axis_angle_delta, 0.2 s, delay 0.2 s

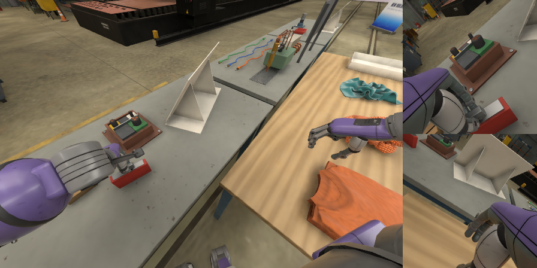R 241 -460 142, 0 0 -100, 91 42 0, 47, tips 15 16 124, 24 78 126, 6 78 125, -10 40 66. L 419 144 82, 0 -1 -100, -96 -28 0, 8, tips 15 -35 124, 23 -57 125, 6 -58 125, -10 -40 65. Base. Head -19 50. Camera 146 -25 492, 61 -21 -77, -33 -95 0

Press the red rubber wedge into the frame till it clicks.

right position: 0.0 0.0 0.0; thumb: 0.0 -0.1 0.0; index: 0.0 0.1 0.0; middle: 0.0 0.0 0.0; ring: 0.0 0.0 0.0
left position: 0.8 -0.2 2.4; rotation: 0.21 0.71 0.67 0.4; gripper: 0.0; thumb: 0.2 -2.0 -0.8; index: -0.2 1.0 -0.4; middle: -0.1 0.8 -0.4; ring: 0.0 0.0 -0.4
base: 0.0 0.0 0.0
head: 0.1 -0.2
